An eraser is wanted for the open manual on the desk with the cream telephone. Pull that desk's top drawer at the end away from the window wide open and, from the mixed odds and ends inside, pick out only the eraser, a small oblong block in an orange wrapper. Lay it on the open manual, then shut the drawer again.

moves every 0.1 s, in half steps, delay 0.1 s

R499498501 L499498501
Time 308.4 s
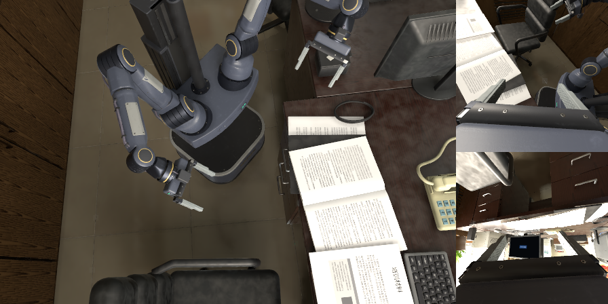C570 R461754305576558471529509595110e395706396 L548734393455568442415487551110e518706480

R499496501 L499496501
R499488501e500490500 L499488501e500490500
R499478501e500478500 L499478501e500478500
R499468501e500466500 L499468501e500466500
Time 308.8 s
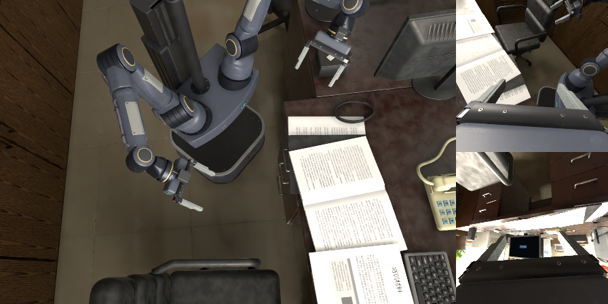C570 R461753305576559471529509595110e395705396 L548733392455568442415487551110e518706479

R499460501e500460500 L500460503e500460500
R499448501e500456500 L499450501e500456500
R499444501e499456501 L499446501e501456499
R499448501e499456501 L499448501e501456499
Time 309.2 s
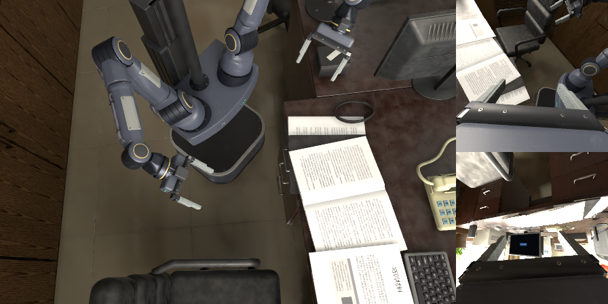C570 R461743305576558471529509595110e395697396 L548724392455568442415487551110e518698479

R500454503e500456500 L499452501e500456500
R500456503e500456500 L499456501e500456500
R499454501e500456500 L499454501e500456500
R499454501e500456500 L499454501e500456500
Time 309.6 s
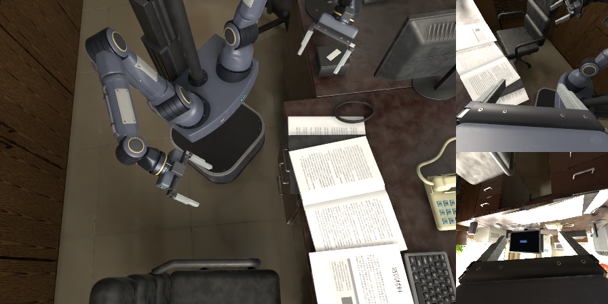C570 R461733305576558471529509595110e395688396 L548714392455568442415487551110e518689479

R499454501e500456500 L499452501e500456500
R499456501e500456500 L499456501e500456500
R499460501e500458500 L497462503e499458501
R499458501e500458500 L499458501e499458501
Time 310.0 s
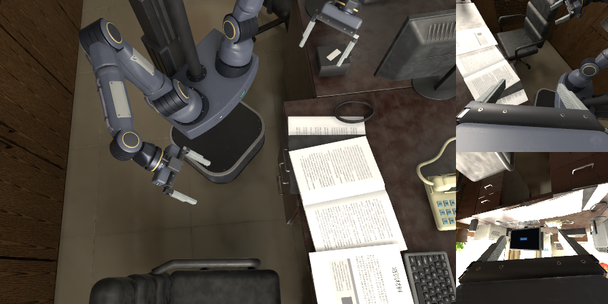C570 R461724305576558471529509595110e395679396 L548705392455568442415487551110e518680479

R499456501e500458500 L500454503e500458500
R499456501e500456500 L500456503e500456500
R499456501e501456501 L499456501e500456500
R499454501e500456500 L499454501e500456500
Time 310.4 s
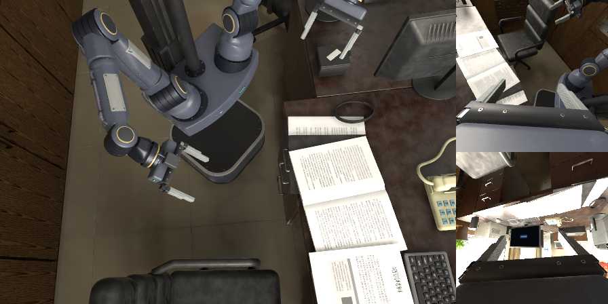C570 R461715305576558471529509595110e395670396 L548696393455568442415487551110e518671479

R499456501e500458500 L499458501e499456501
R499456501e500458500 L497458503e499458501
R499458501e500458500 L497456503e499458501
R499456504e500458500 L499456501e500458500
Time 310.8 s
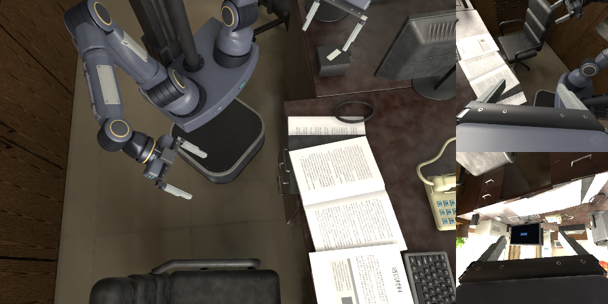C570 R461706304576558471529509595110e395661396 L548687392455568442415487551110e518662479

R499458504e500458500 L499458501e500458500
R499462501e500456500 L499462501e499456501
R499472501e500460497 L500472503e499460501
R499484501e501476499 L499484501e499476501
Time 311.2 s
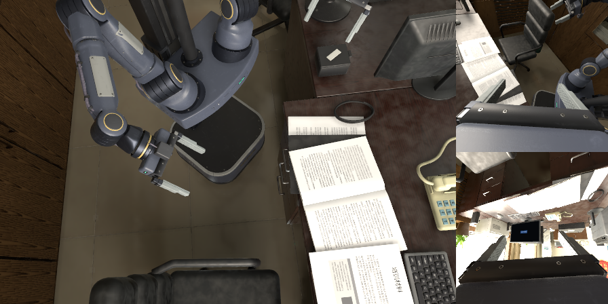C570 R461698305576559471529509595110e395652396 L548679392455568442415487551110e518653479

hold
hold
hold
hold
hold
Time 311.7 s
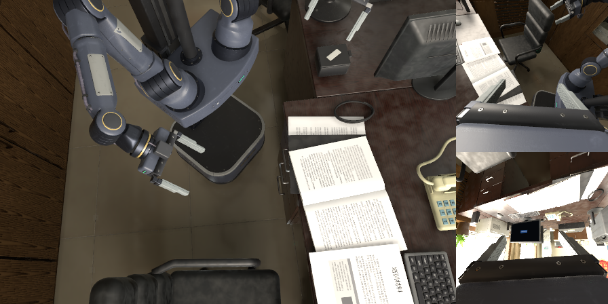C570 R461697305576559471529509595110e396649396 L548678392455568442415487551110e518650479

R506514508496494499460
R515534513493488499460
R525560520490480499460
R533580524486474498500
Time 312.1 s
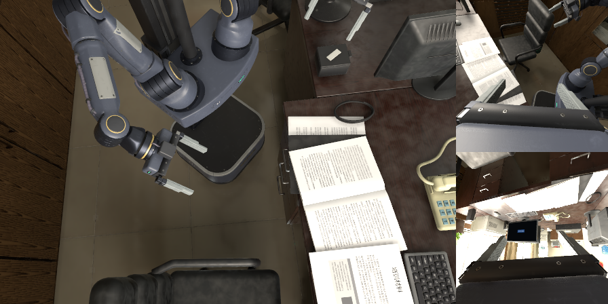C570 R463702306578557474524512596110e395649395 L548678392455568442415487551110e518650479

R539592529483468498500
R540596530483466498460
R539596532481468497460
R540596533481468497462
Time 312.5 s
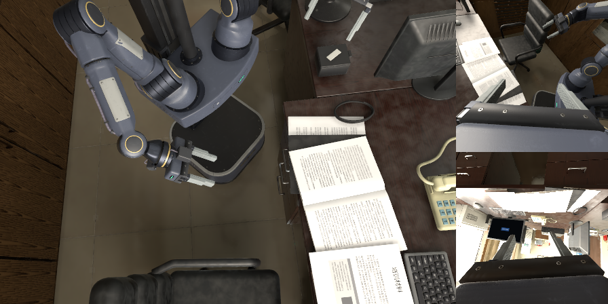C570 R471722312583553486502524597070e398649384 L548678392455568442415487551110e518650479

R539596532483468498500
R539598532483466498500
R539598532481466497500
R539596532481466497500
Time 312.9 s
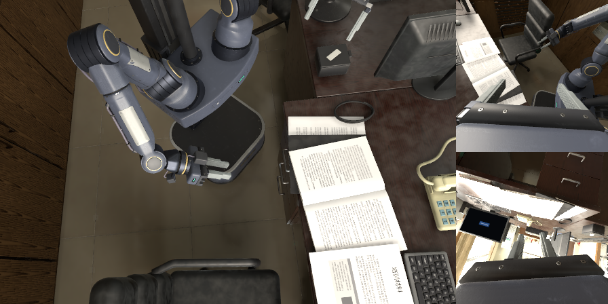C570 R480742318586551499480535591032e408651366 L548678392455568442415487551110e518650479

R537598533480466498500
R537598533480466498500
R537596530481468497500
R539598532481466497500
